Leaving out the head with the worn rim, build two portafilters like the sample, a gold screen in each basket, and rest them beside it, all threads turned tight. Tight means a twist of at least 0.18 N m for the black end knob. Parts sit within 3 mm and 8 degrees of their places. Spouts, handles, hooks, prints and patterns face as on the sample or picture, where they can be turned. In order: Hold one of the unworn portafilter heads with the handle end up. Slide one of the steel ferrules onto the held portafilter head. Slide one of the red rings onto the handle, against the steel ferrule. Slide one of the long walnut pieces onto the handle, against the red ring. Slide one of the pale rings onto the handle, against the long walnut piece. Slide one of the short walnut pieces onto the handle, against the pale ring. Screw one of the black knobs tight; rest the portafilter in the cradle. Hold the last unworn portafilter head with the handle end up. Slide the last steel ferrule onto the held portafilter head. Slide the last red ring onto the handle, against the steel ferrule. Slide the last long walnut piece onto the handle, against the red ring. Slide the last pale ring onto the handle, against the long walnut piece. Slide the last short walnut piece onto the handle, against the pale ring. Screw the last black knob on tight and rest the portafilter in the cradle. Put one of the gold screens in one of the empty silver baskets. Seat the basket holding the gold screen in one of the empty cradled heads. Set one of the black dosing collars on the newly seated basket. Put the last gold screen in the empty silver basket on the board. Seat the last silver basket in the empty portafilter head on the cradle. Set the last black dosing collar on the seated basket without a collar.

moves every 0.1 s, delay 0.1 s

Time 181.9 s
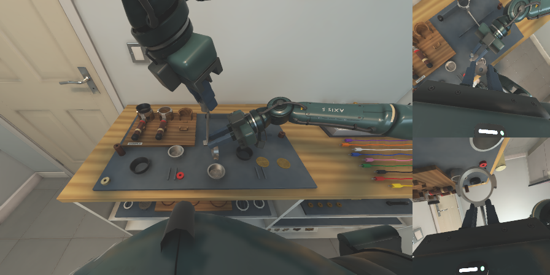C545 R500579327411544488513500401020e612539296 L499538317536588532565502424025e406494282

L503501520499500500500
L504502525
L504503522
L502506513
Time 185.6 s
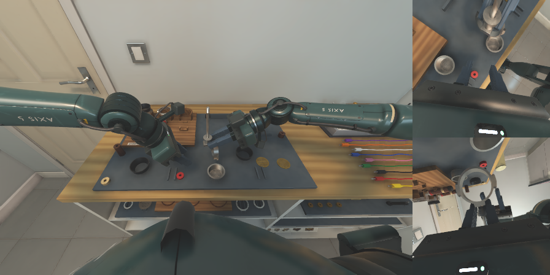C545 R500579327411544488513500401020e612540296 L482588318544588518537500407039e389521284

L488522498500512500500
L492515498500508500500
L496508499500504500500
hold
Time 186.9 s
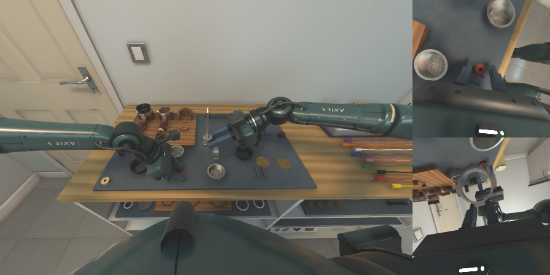C545 R500579327411544488513500401020e612539296 L476608317547588508518500402039e386533285

L500506500
L500502500
hold
L500500500500500500461
hold
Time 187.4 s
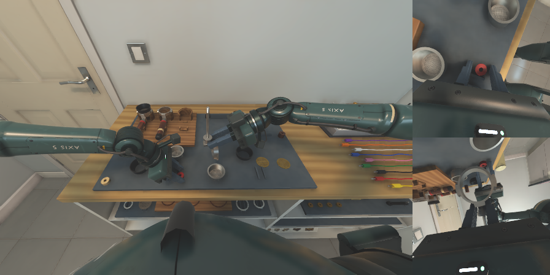C545 R500579327411544488513500401020e612540296 L476611317547588509518500402039e386535285

L500500500
hold
hold
hold
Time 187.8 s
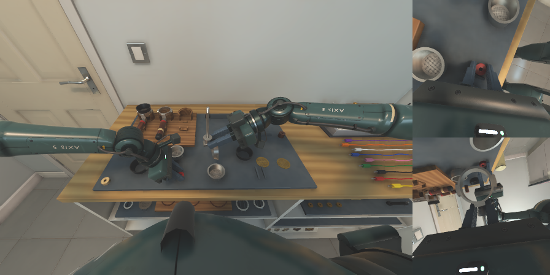C545 R500579327411544488513500401020e612540296 L476611317547588509518500402023e386535285

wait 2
L500488500
L501474500500499500500
L504459500500496500500
L506451500500493500500e501472495
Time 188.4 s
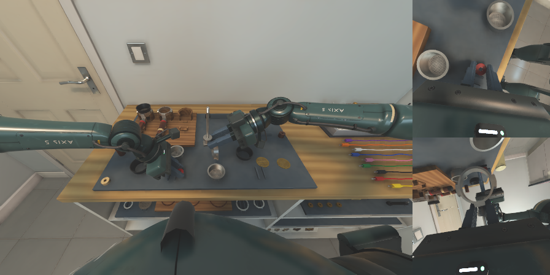C545 R500579327411544488513500401020e612540296 L477604317547588509519500402023e386532284

L508446501500490500500e503468495
L509446502500488500500e505468495
L510447502500487500500
L510447502500487500500
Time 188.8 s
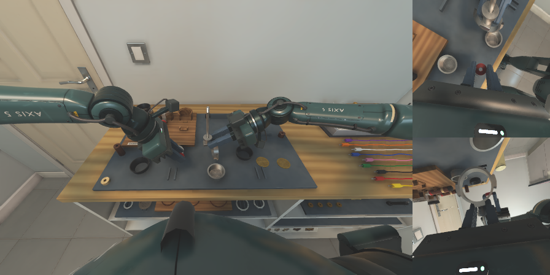C545 R500579327411544488513500401020e612539296 L480581318545588516534500406023e387520282

L510446501500488500500
L509447500500488500500
L508447496500488500500e511468490
L509449493500488500500e512467488
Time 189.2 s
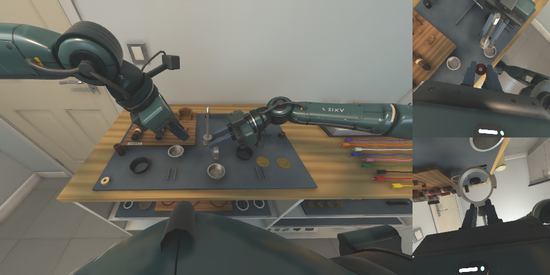C545 R500578327411544488513500401020e612539296 L484561318541588523548501413023e390508280

L518458493500489500500
L527470496500491500500
L528483500500494500500
L522492502500496500500
